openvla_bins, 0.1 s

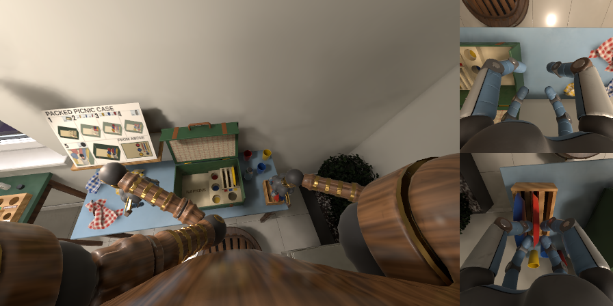R 295 223 970, -1 38 92, -75 -61 24, 29, tips 0 -24 179, 24 0 179, 0 24 179, -24 0 179. L -419 227 788, 0 54 84, -61 67 -43, 65, tips 0 42 179, 42 0 179, 0 -42 179, -42 0 179. Base. Camera 1083, 0 -54 -84

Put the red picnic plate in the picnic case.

128 128 128 128 128 128 36 128 129 128 127 128 128 128 127 128 129 128 128 128 128 128 128 128 128 85 128 128 128 128 128 128 128 128 128 128 128 128 128 128 128
